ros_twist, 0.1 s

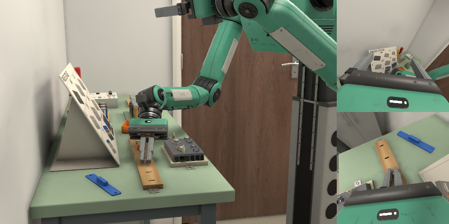R 647 97 31, 38 63 -67, 85 -52 0, 8. L 612 223 432, 34 -94 -7, -92 -35 18, 110. Base. Camera 1067 1077 388, -44 -87 -21, -89 45 -1

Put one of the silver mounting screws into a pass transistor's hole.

right_twist: {linear: {x: -0.032, y: -0.008, z: 0.104}, angular: {x: 0.00, y: 0.00, z: 0.26}}
right_gripper: {position: 0.008}
left_twist: {linear: {x: 0.000, y: 0.000, z: 0.000}, angular: {x: 0.00, y: 0.00, z: 0.00}}
left_gripper: {position: 0.110}
cmd_vel: {linear: {x: 0.000, y: 0.000}, angular: {z: 0.00}}
